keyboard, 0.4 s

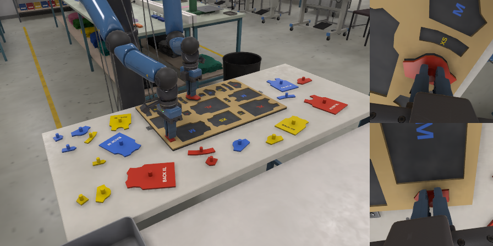R -79 602 886, -1 100 0, 57 1 -82, 11. L 6 593 1208, 0 100 0, -66 0 75, 13. Base. Camera 630, -2 53 85, 100 4 0

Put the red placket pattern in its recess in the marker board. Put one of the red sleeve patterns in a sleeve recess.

R> f2 z19 L> x13
